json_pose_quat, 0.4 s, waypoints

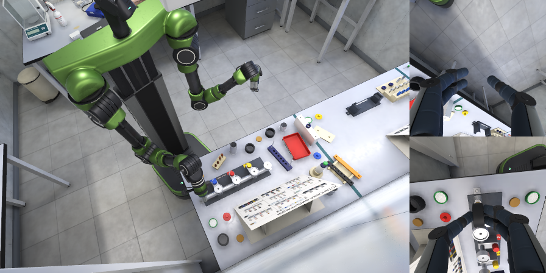R 516 -120 135, -1 0 -100, -95 30 1, 13, tips 0 -14 146, 12 16 146, -12 16 146. L 252 553 153, 9 18 -98, -51 86 11, 34, tips 0 26 145, 12 -25 146, -12 -25 146. Base. Camera 808 -211 1218, -42 25 -87, 66 75 -10
{"right": {"position": [0.516, -0.120, 0.135], "rotation": [0.005, 0.593, -0.805, -0.001], "gripper": 0.013, "thumb": [0.000, -0.014, 0.146], "index": [0.012, 0.016, 0.146], "middle": [-0.012, 0.016, 0.146]}, "left": {"position": [0.252, 0.553, 0.153], "rotation": [0.067, -0.258, 0.961, 0.075], "gripper": 0.034, "thumb": [0.000, 0.026, 0.145], "index": [0.012, -0.025, 0.146], "middle": [-0.012, -0.025, 0.146]}, "base": [0.000, 0.000, 0.000]}

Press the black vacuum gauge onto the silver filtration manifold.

{"right": {"position": [0.516, -0.119, 0.116], "rotation": [0.002, 0.593, -0.805, -0.003], "gripper": 0.000, "thumb": [0.000, -0.004, 0.142], "index": [0.012, 0.008, 0.144], "middle": [-0.012, 0.007, 0.143]}, "left": {"index": [0.012, -0.026, 0.146]}}
